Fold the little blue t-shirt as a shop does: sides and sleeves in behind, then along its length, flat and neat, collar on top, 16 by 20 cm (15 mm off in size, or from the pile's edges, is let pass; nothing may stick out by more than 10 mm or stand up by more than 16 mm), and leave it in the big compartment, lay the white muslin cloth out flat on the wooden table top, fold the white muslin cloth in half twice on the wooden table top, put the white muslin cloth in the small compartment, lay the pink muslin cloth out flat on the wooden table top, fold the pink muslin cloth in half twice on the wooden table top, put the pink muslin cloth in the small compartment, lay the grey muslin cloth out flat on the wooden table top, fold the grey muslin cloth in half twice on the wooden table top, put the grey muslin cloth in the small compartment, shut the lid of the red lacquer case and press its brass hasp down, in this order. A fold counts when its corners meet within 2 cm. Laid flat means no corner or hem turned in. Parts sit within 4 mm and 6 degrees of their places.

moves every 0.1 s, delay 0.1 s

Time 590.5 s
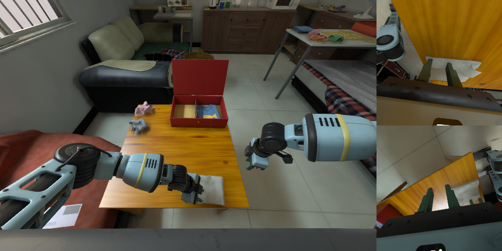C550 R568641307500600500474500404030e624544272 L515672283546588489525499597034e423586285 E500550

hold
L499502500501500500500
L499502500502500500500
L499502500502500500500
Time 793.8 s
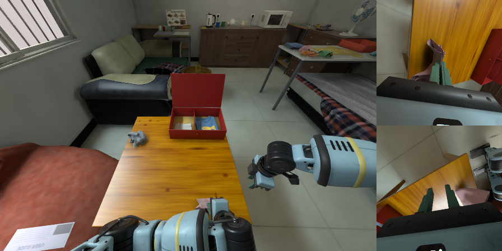C545 R567643301494600502474500403030e628550265 L521649283481586547500452588003e455615254 E500545

L505493506496500501500e505488517
L509493504496502500500e503469543
L502495506495500502500e502450560
L493494510494497504500e501452550
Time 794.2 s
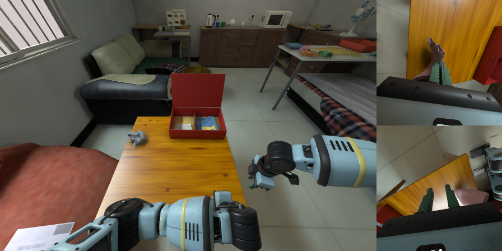C545 R567643301494600502474500403030e628550265 L522646286480588543501457590003e457603270 E500545

L493489514493496504500e502464531
L497486515493498503500e503474519
L499485516495499502500e503476516
L498487517497499502500e501477515
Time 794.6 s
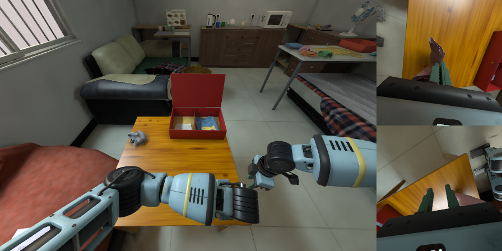C545 R567643301494600502474500403030e628550265 L521641293474591534500465594003e458590281 E500545

L497487517497499502500e500477514
L496486517497500502500e500477514
L496486516497500502500e499476513
L495487516497499502500e499476512
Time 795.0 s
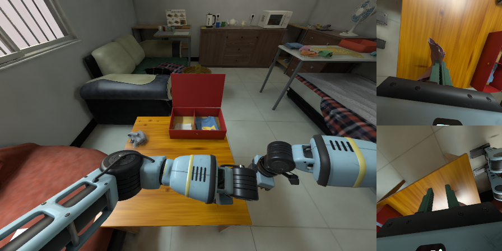C545 R567643301494600501474500403030e628550265 L519635300471591530500469595003e458579287 E500545

L495488515e498477510
L495491513498500501500e498481508
L496493509498500501500e499486505
L498496505e500492503
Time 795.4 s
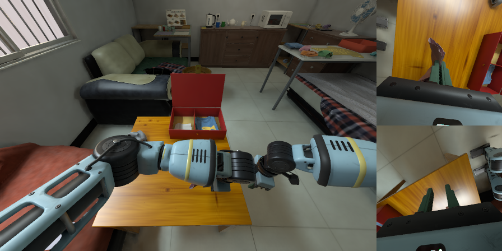C545 R567643301494600502474500403030e628550265 L517630305469591527500472596003e457571291 E500545

hold
hold
hold
hold
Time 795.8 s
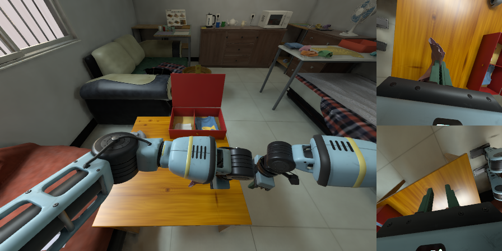C545 R567643301494600502474500403030e628550265 L517630306469591527500472596003e457570291 E500545

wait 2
L496499503
L491497508500500499500
L486495514501500498500
L481494517501501497500
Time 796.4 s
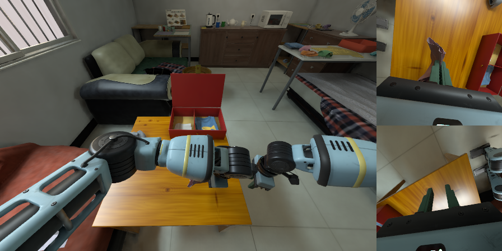C545 R567643301494600502474500403030e628550265 L514629308470592527500472596003e453569292 E500545

L478493519501501497500
L477493521502501497500
L477494521502501497500
L477494521502501497500
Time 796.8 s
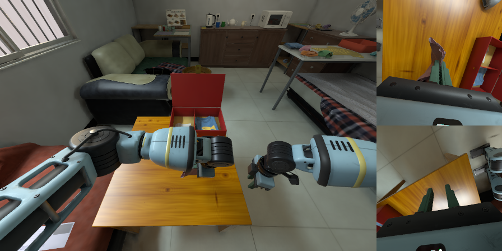C545 R567643301494600502474500403030e628550265 L505626317475592530500469595003e441567295 E500545

L476494522502501497500
L477494521501501497500
L477494521501501497500e473491500
L476495521502501497500e473491499
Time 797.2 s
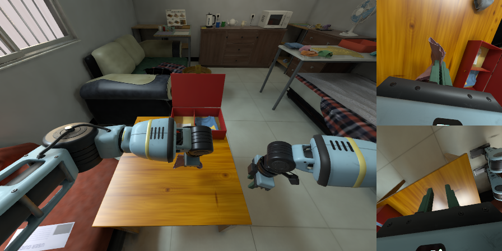C545 R567643301494600502474500403030e628550265 L495624326480592532500467594003e429564295 E500545

L476495521502501497500
L476495521501501497500
L476495521501501497500
L476496521501501498500
